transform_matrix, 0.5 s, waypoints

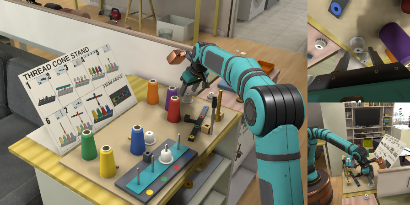R 948 -290 65, 37 3 -93, -9 100 0, 57. Camera -101 484 820, 73 -42 -53, -50 -87 0
matrix: -0.924 -0.087 0.373 0.948 -0.081 0.996 0.031 -0.290 -0.374 -0.001 -0.927 0.065; gripper: 0.057

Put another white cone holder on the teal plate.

matrix: -0.924 -0.087 0.373 0.948 -0.081 0.996 0.031 -0.290 -0.374 -0.002 -0.927 0.040
